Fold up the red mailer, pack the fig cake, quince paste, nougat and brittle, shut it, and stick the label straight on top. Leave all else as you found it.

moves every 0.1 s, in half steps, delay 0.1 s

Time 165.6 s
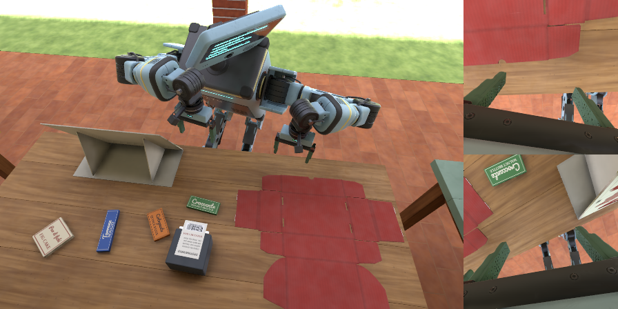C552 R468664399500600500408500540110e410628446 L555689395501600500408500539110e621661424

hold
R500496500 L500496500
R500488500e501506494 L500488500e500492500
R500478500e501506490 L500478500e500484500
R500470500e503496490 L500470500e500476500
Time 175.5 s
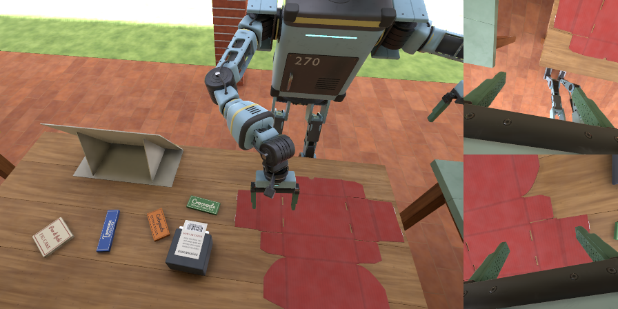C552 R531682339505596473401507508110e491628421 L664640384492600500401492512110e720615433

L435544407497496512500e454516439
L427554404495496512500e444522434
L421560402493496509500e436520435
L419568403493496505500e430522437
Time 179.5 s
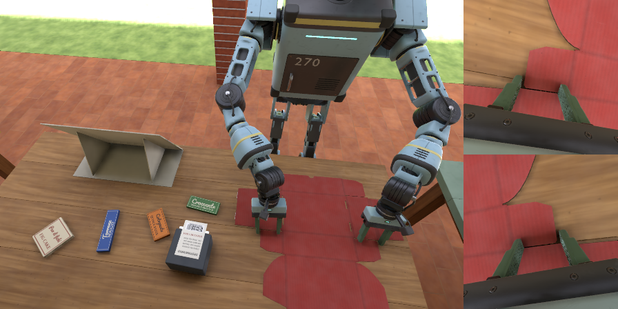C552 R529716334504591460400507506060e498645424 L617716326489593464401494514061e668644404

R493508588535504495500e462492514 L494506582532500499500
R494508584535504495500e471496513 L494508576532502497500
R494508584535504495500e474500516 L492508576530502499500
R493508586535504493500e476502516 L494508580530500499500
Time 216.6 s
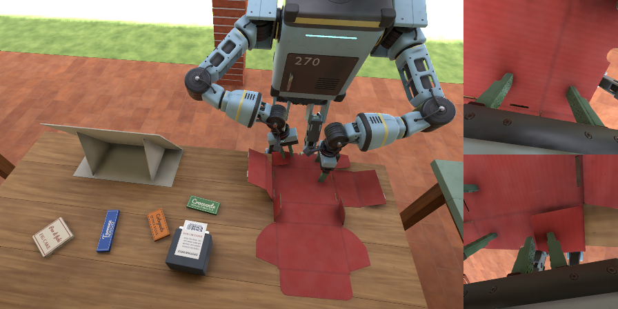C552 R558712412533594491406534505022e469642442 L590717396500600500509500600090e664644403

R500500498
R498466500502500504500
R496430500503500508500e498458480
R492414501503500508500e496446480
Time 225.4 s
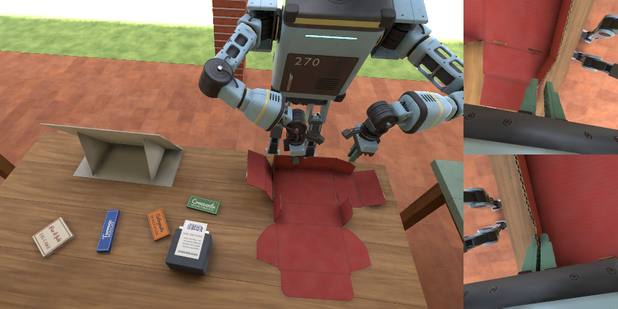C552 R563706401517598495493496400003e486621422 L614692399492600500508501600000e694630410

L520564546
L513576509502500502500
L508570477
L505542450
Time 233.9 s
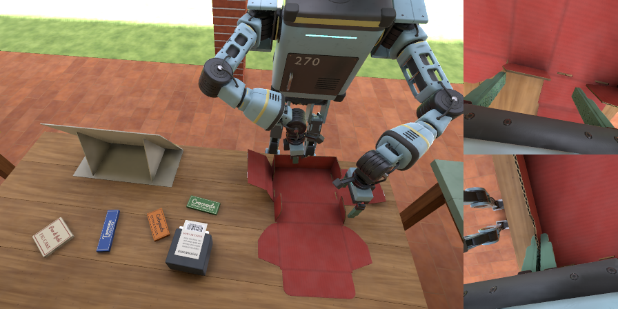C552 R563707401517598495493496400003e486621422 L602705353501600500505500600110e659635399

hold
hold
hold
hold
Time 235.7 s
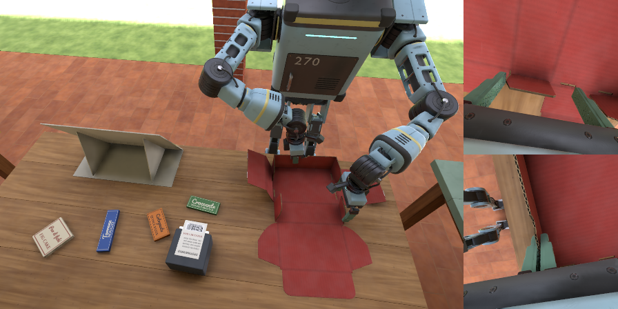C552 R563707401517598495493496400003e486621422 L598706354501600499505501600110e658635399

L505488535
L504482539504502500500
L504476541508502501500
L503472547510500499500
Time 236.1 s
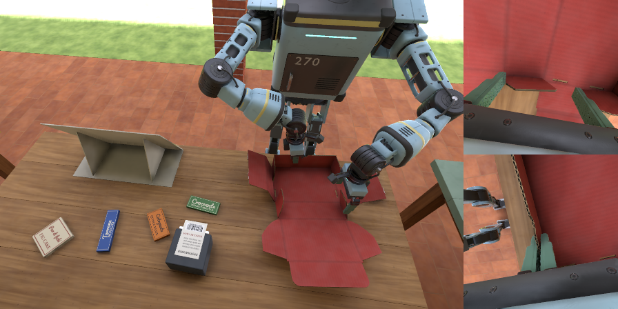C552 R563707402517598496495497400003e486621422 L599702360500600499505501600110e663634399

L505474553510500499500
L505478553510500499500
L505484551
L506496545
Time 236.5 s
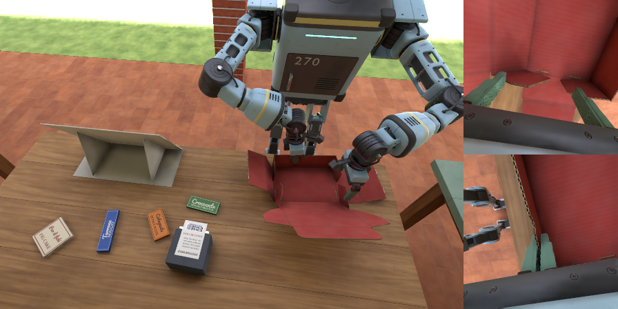C552 R563707402517598496495497400003e486621422 L600696371501600503505497600110e670632400

L504506539502500500500
L505514533500500500500e514502505
L503518526500500500486
L505522515500500500500
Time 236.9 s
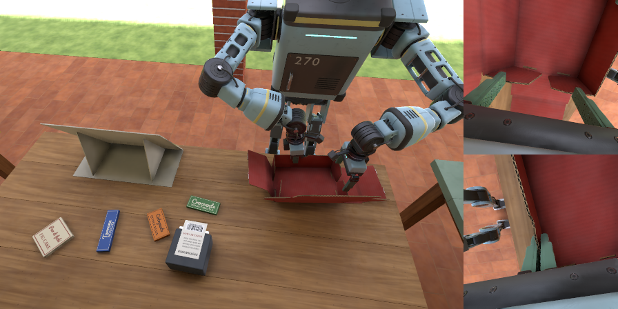C552 R563707402517598496494497400003e486621422 L601696377500600500505500600110e673632401

L503522508502500498477
L502520502504500498500
L500518500504500500488
L502518498
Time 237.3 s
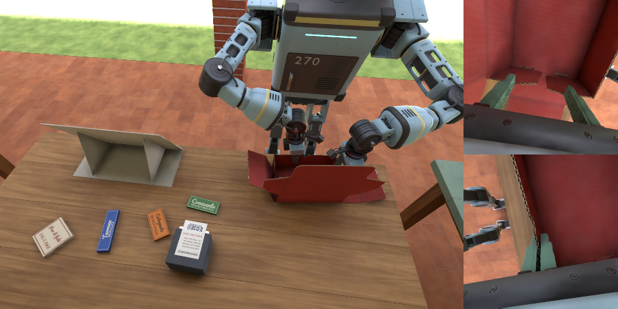C552 R563707402517598496494497400003e486621423 L601698379500600498505502600075e674632401

L502516498504500498496
hold
L502516496504500500496
L502520498
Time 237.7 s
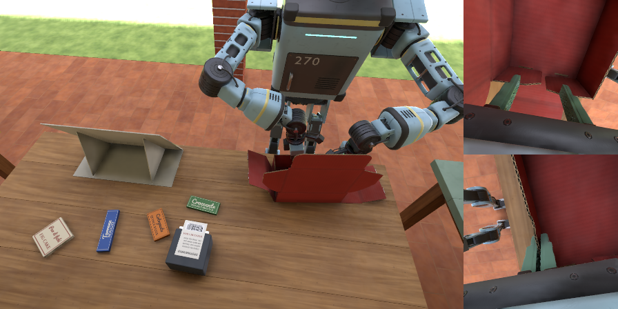C552 R563707402517598497494498400003e486621422 L601698379500600500505500600062e673633402

L502522496
L502526496
L502530496
hold
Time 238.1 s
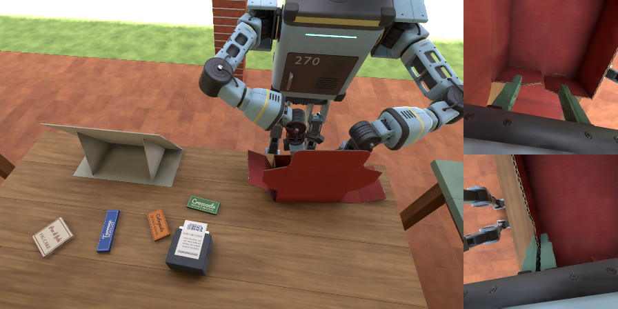C552 R563707402517598497494498400003e486621422 L601698379500600500505500600061e674633402

L502530496
hold
hold
R498512498500504500519
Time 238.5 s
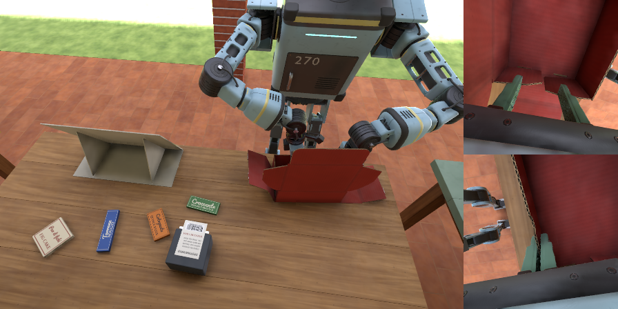C552 R563707402517598496494497400003e486621422 L601699380500600499505501600060e673633402

R496500496
R490462497502500500500
R482418494500496500500
R474418495504500498500e466446517
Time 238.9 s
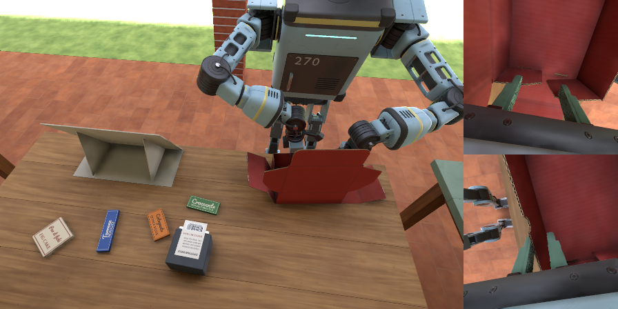C552 R561701402517598496495497400022e484620423 L601699379500600497505503600061e674633402

R470438495509506495500e464460522
R471460493515516491500
R473476493517524488500
R473484493519528488500
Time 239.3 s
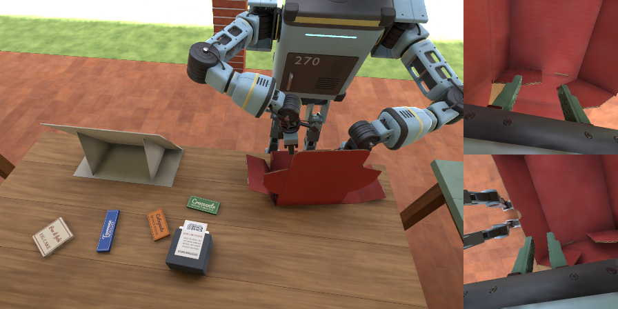C552 R555688402522598502487505401022e476611428 L601699379500600497505503600061e674633402

R471486493519528488500
R469486493517528488500
R469486493517528488478
R469488493519528488500
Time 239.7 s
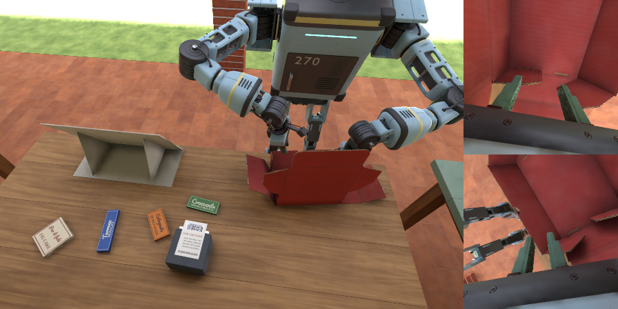C552 R547684401534594510465522409020e466613436 L601699379500600497505503600061e674633402

R469490493519526488500
R465490490517526488500
R461492488517528488500
R455492485517528488500e473502531
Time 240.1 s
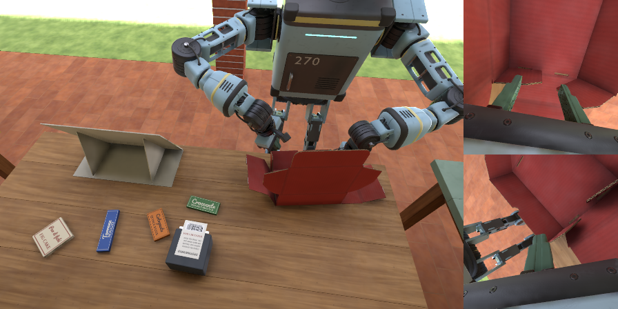C552 R539682399545588514450538422000e460615443 L601699379500600497505503600061e674633402

R451494485517528488500e475500532
R449496483517528490500
R450498481517528490500
R450500481517528488500
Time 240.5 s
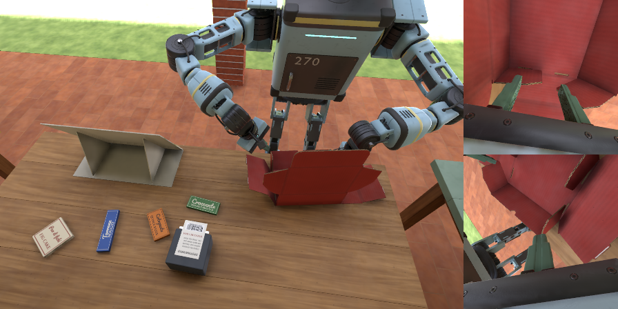C552 R528680397556582514439552440000e455616450 L601699379500600497505503600061e674633402

R450498481517528488500
R450498481517528488500
R451502483517528488500
R456508481517528488500
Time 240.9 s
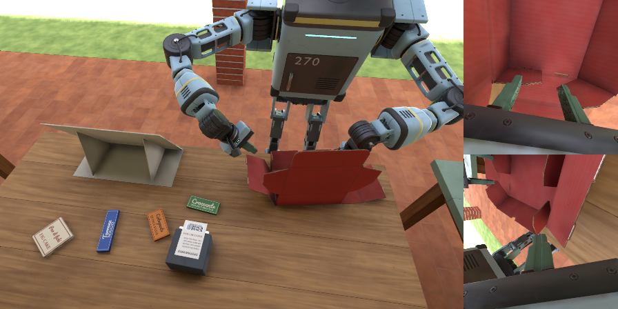C552 R518680394565575511434563459000e453618454 L601699379500600497505503600061e674633402

R460516480517528490500
R466528479517528490500
R474536477517528488500e502516498
R482540478517528488500
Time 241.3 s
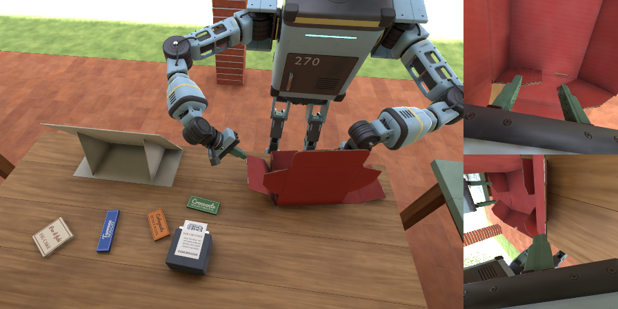C552 R509685389575566504435574486000e452622457 L601699379500600497505503600061e674633402

R492540479515526489500
R524544478511518489500
R556544481505508490500
R561520488501502494500
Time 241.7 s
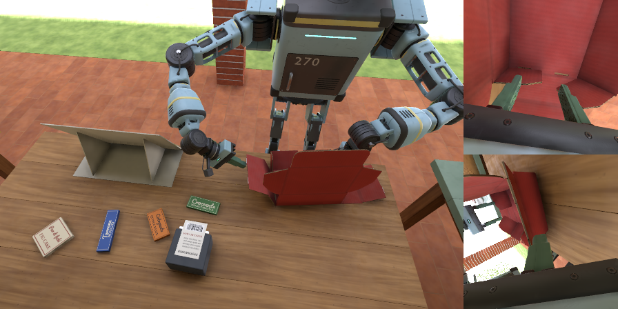C552 R512693386580560499440580500000e453626455 L601699379500600497505503600061e674633401

R549492495500500498510
R534482497500500504500
R526484497499500508517e501476492
R526484497501500510500
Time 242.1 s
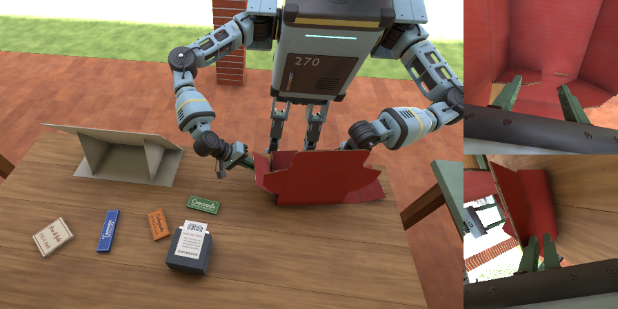C552 R522691385580561499439580500017e455628452 L601699379500600497505503600061e674633401

R530486497501500508512
R536494498501500508500
R541500496501500508509
R543504496499500506500
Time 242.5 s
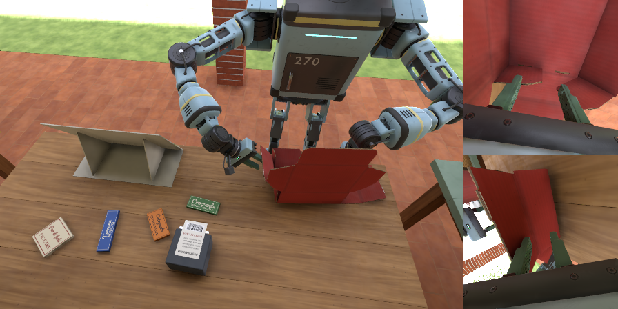C552 R528689385575567499433575501039e456623449 L602699379501600497503503600061e674633402

R543510496500500504500
R530510497
R516504498502500502500
hold
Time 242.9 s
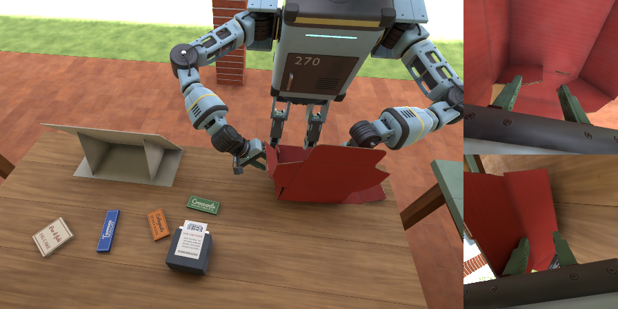C552 R533690385573568499432573501039e458623447 L603699378502600496503503600061e674633402

L491526505508506503500
hold
hold
R496504498 L490526499510506503489
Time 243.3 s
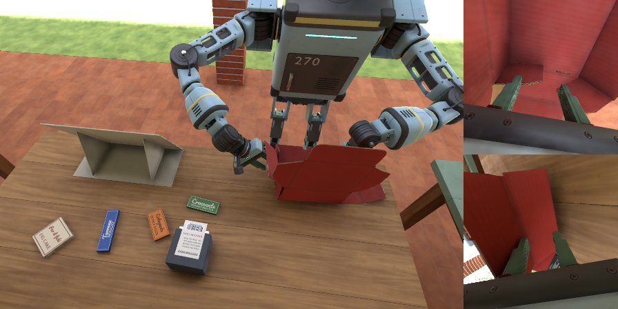C552 R533690385573568499432573501039e458623447 L603699378502600496503504600061e674633402

R488506497500498500493 L491526493510504503476
R478508496500500498500 L491526491510504503500
R472506497500500496487 L494528497510504503484
R472506499501500494500 L498528496
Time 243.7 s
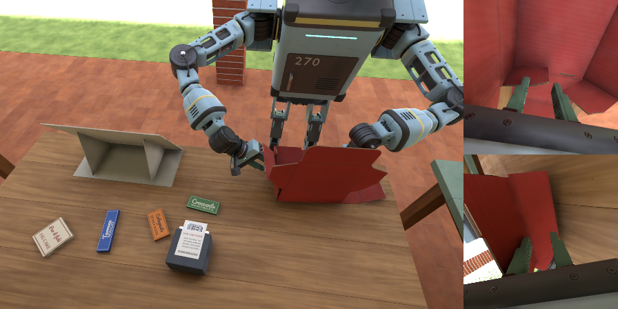C552 R529691385574567499433574501020e457624449 L601699375500600496504504600027e672633401

R474508499501500492490 L504528496508502499489
R474514499501500490500e495510510 L507528493
R472516497499500490490 L506528497
R470516497499500492500
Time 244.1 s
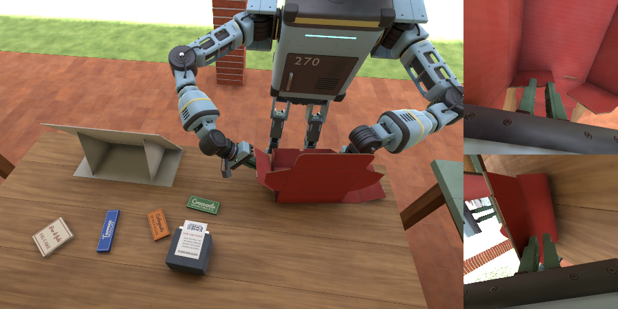C552 R524693385578563499437578501003e456626450 L600699374500600497505503600016e672633401

R468516497501500492500 L508528497
R462514496
R458506500502500504500
R453480511500500520500
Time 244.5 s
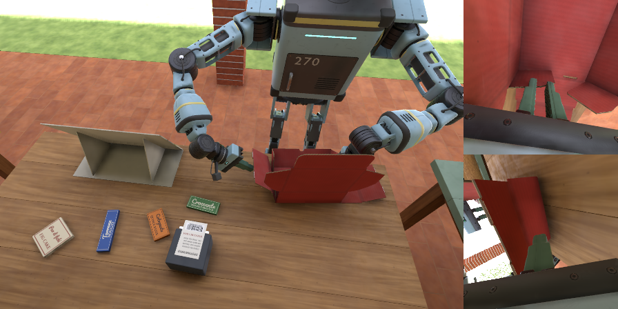C552 R515695385580560499440580501000e455629453 L600699374500600498506502600015e671633401

R453456525499498530500
R470452523495488528500
R492460517492476521500e493460505
R507462511488470515500e501466494
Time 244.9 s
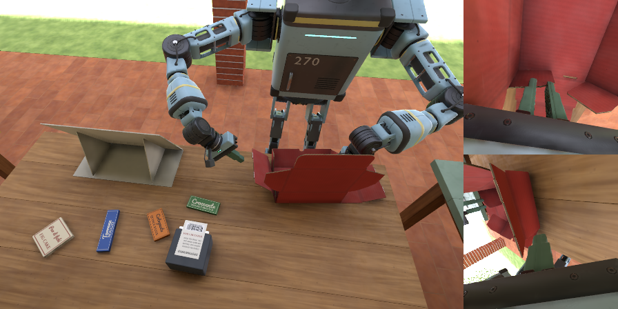C552 R508686390568574501427568494000e451621458 L600699374500600498506502600016e671633401

R513462507489468513500
R517464510488468515500
R519466508488466515500
R523472506489466513500
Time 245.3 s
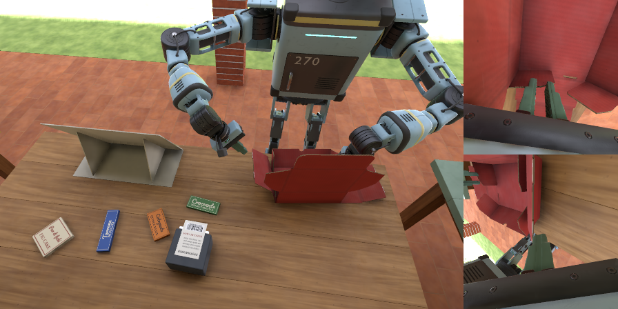C552 R511677394556582510424556466000e451613456 L600699374500600498506502600015e671633401

R528478505489468513500
R532484503489468513500
R534490501489468513500
R538496502487468513500
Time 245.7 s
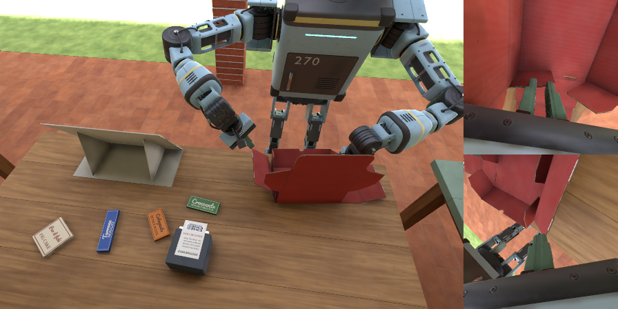C552 R517673395546588514429546446000e453611453 L600699374500600498506502600015e671633401

R540500502487468513500
R540502500489468513500e523482466
R540502500489468513500
R538504500489468513500
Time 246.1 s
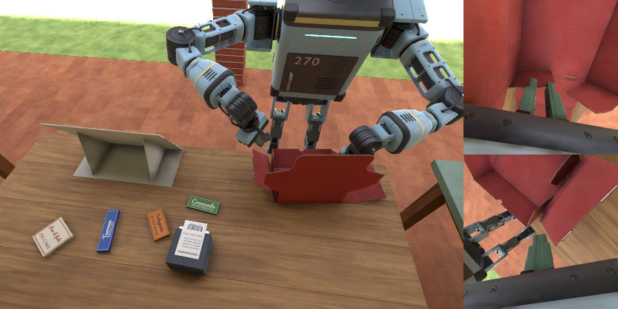C552 R525673396533593515441533426000e458608446 L600699374500600498506502600015e671633401

R538508502487468513540
R534512499487468513540
R532516499489468513540
R530520499489468513540
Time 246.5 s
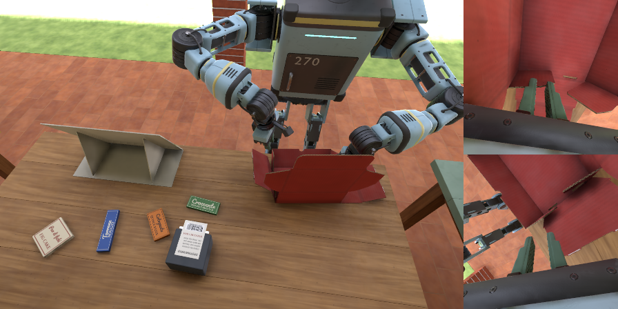C552 R533674397520597512459520411029e464606439 L600699374500600498506502600015e671633401

R526524501487468513540
R524526500486468515540e529494475
R522528500488468515540e533494473
R522528498489468513530e531498475
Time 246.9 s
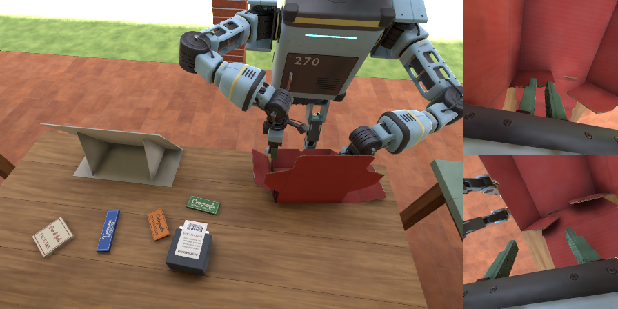C552 R539680397506600505484506401094e472605431 L600699374500600498506502600015e671633401

R522530500489470511500
R514518497493482507500
hold
hold
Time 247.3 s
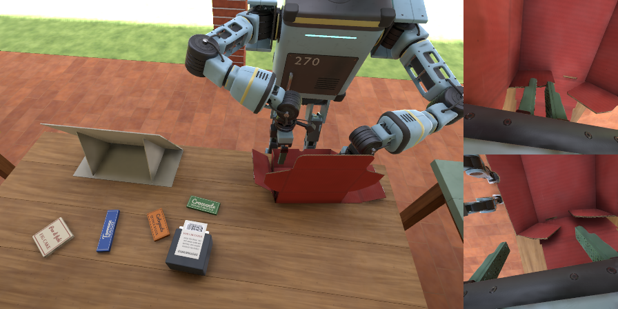C552 R543684398499600500499500400110e476605428 L600699374500600498506502600015e671633401

hold
hold
R500502496500500500500
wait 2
R500526504500488500480
R497550510500478500500
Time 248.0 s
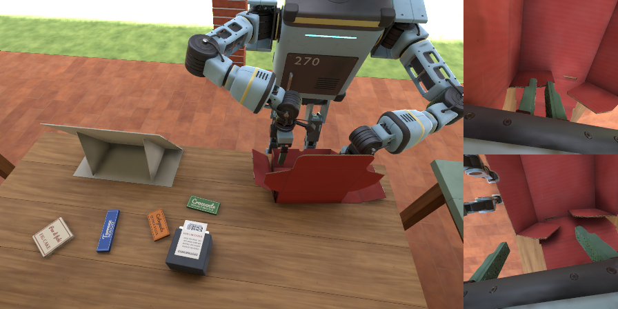C552 R542684398500600499500499400110e476605428 L600699374500600498506502600015e671633401

R497562506500480500500
R499562494500488500500
R500540480502494500500
R501514470e513502491
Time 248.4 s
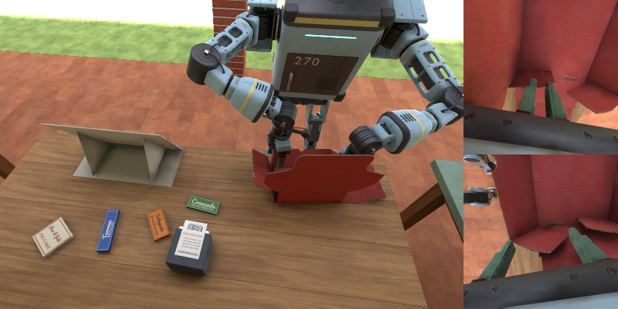C552 R542698398499600500513500401090e477613427 L600699374500600498506502600015e671633401

R501500466
R502494464
R502492464
R502494464
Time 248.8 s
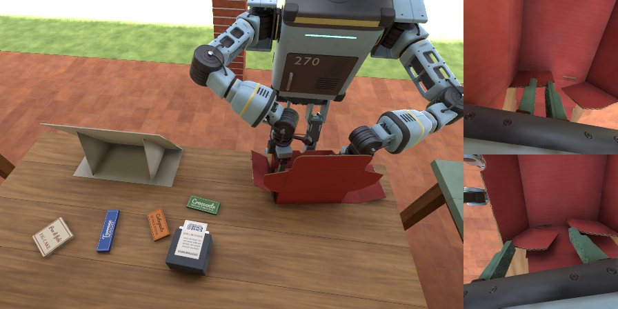C552 R542697392499600501513501401090e479613426 L600699374500600498506502600016e671633401

R502498462 L510528497504498498500
R502504464498500500496
R501508470
R500510476500500500494
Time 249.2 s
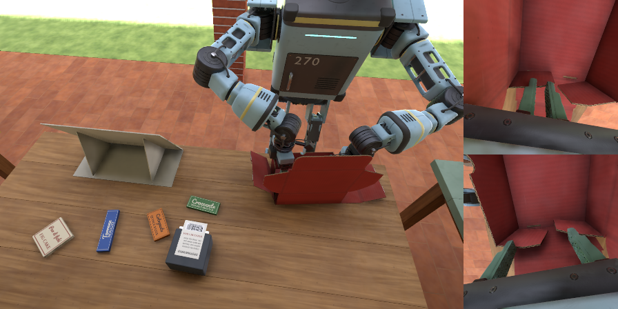C552 R542696384500600500513500401086e482613424 L600699373500600498506502600016e671633401

R500512482
R501512486500500500493
R501512488
R501512488498500500493
